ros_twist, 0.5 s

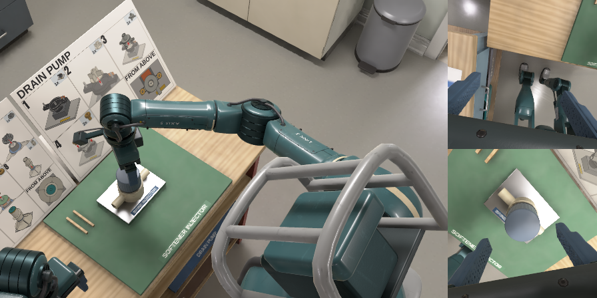R 565 -122 164, 0 1 -100, 87 -49 0, 89. L 384 228 322, -1 0 -100, 0 -100 0, 110. Base. Camera 59 265 1208, 28 -46 -84, -80 -59 5

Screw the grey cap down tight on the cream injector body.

right_twist: {linear: {x: -0.119, y: -0.043, z: 0.109}, angular: {x: -0.01, y: -0.01, z: 0.43}}
right_gripper: {position: 0.089}
left_twist: {linear: {x: 0.000, y: 0.000, z: 0.000}, angular: {x: 0.00, y: 0.00, z: 0.00}}
left_gripper: {position: 0.110}
cmd_vel: {linear: {x: 0.000, y: 0.000}, angular: {z: 0.000}}
